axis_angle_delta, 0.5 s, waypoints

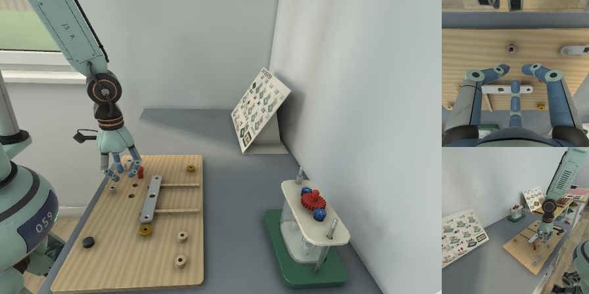R 275 93 79, 1 0 -100, 51 86 1, 28, tips 0 -22 147, 18 11 146, -19 11 147. Base. Camera 496 -480 492, 9 86 -49, 100 -8 4

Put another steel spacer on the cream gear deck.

position: 0.1 0.0 0.0; rotation: -0.05 -0.98 0.19 0.1; gripper: 2.8; thumb: 0.0 0.0 0.0; index: 0.0 0.0 0.0; middle: 0.0 0.0 0.0
base: -3.5 -1.1 0.0
